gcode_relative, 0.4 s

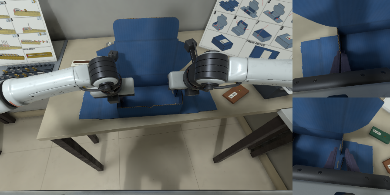R 506 -124 868, 53 5 -85, 9 -100 0, 29. L 483 107 819, 36 3 -93, 9 -100 0, 2. Base. Head 0 54. Camera 143 0 1297, 59 0 -81, 0 -100 0

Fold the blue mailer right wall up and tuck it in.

T1 G91 G1 X-15.9 Y-39.2 Z29.8 A7.6 B7.2 C3.0 S29.1
T2 G91 G1 X0.0 Y0.0 Z0.0 A0.0 B0.0 C0.0 S0.0
